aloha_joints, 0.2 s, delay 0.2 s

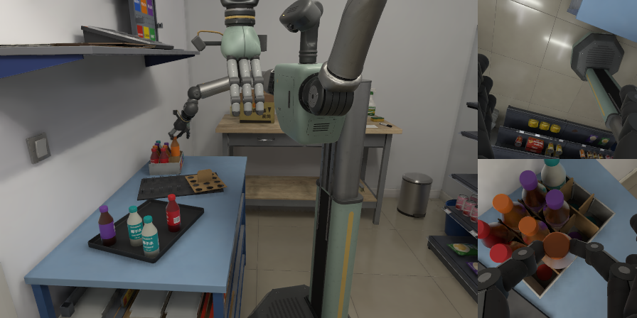R joints 100 78 -114 94 -57 -35 -121, 565 -641 197, 41 -50 -76, -76 -65 1, 20, tips 0 -20 144, 23 77 145, 0 17 146, -23 81 144. L joints 3 146 5 101 -85 57 -165, 385 455 542, 0 0 -100, 0 -100 0, 126, tips 0 76 145, 23 -74 147, 0 -74 147, -23 -74 147. Torso joints 838. Base. Camera 504 1093 636, -16 -93 -32, -98 18 -1
[0.059, 2.553, 0.092, 1.758, -1.475, 0.988, -2.881, 1.00, 0.000, 0.076, 0.145, 0.023, -0.074, 0.147, 0.000, -0.074, 0.147, -0.023, -0.074, 0.147, 1.743, 1.365, -1.984, 1.638, -0.990, -0.611, -2.113, 0.16, 0.000, -0.020, 0.144, 0.023, 0.077, 0.145, 0.000, 0.017, 0.146, -0.023, 0.081, 0.144, 0.838, 0.000, 0.000, 0.000]

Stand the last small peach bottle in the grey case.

[0.062, 2.552, 0.090, 1.761, -1.475, 0.987, -2.882, 1.00, 0.000, 0.076, 0.145, 0.023, -0.074, 0.147, 0.000, -0.074, 0.147, -0.023, -0.074, 0.147, 1.637, 1.328, -2.021, 1.598, -0.842, -0.624, -2.121, 0.04, 0.000, -0.004, 0.138, 0.023, 0.078, 0.145, 0.000, -0.006, 0.135, -0.023, 0.081, 0.144, 0.838, 0.000, 0.000, 0.000]
